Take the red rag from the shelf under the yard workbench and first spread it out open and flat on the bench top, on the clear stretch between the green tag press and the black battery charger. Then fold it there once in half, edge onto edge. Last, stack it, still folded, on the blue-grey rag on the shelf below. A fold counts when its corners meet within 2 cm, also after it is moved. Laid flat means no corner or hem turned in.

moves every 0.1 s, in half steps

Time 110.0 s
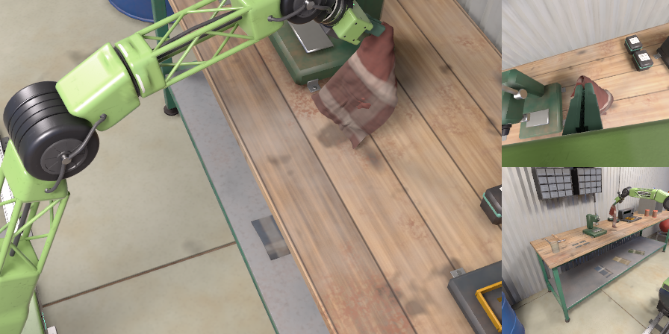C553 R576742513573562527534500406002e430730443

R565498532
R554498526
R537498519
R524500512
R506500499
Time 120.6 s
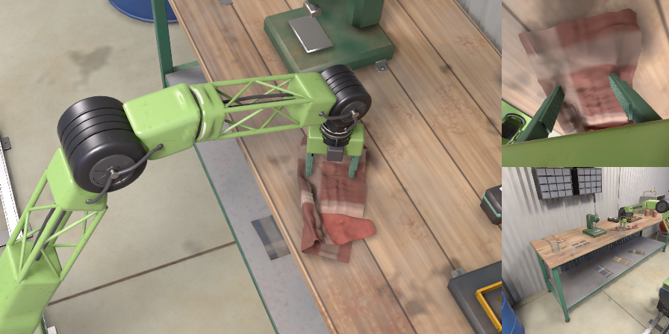C553 R552821486500600500600500491080e447737442

hold
hold
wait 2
R498502498500504500500
R497502495500512500500
R496502489500522500500
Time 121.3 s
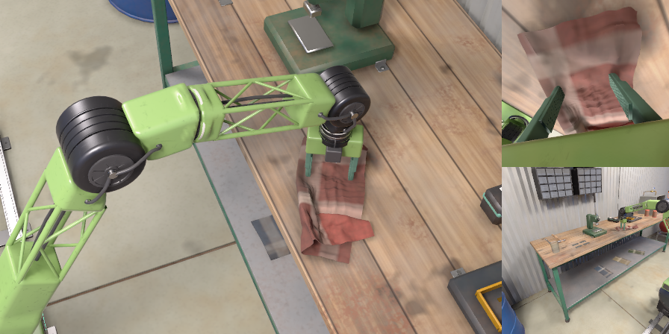C553 R551821485500600500599500485080e446737442

R495502485500532500500
R493502482500538500500
R493502482500540500500
R493502481500540500500
R494502479500540500500
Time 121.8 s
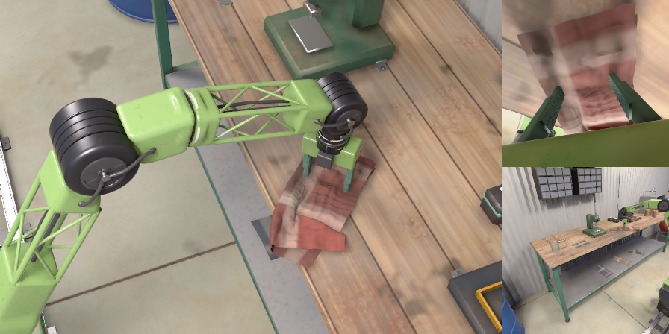C553 R550821481500600500588500453080e444735439

R494502479500542500500
R493502481500542500500
R491502482500540500500
R491502482500540500500
R491502482500542500500
